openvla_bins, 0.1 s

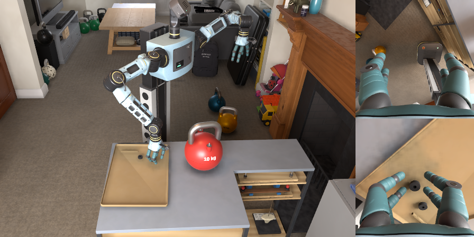R -120 221 1680, -2 83 56, -56 45 -69, 37, tips 19 -27 131, 19 26 131, -19 26 131, -19 -27 131. L 394 -391 1906, -2 83 56, -60 44 -67, 112, tips 19 66 131, 19 -66 131, -19 -66 131, -19 66 131. Base. Camera 1158, 2 -83 -56

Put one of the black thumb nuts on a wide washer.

128 129 129 128 128 128 83 128 128 128 128 128 128 128 128 128 128 128 128 128 128 128 128 128 128 255 128 128 128 128 128 128 128 128 128 128 128 128 128 128 128
